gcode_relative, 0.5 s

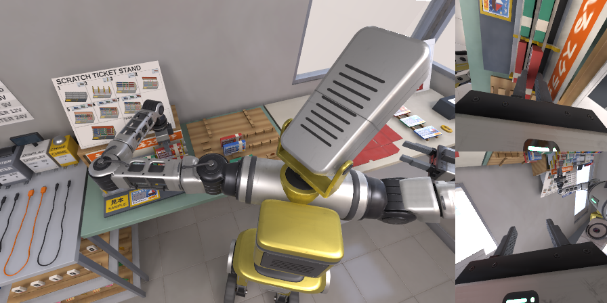R 292 -356 295, 37 93 0, -93 37 -1, 60. L 297 511 147, 0 0 -100, 86 52 0, 17. Base. Camera -286 97 852, 64 16 -75, 20 -98 -3

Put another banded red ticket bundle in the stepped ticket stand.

T2 G91 G1 X-1.2 Y-0.5 Z-21.8 A0.0 B0.0 C0.0 S0.4
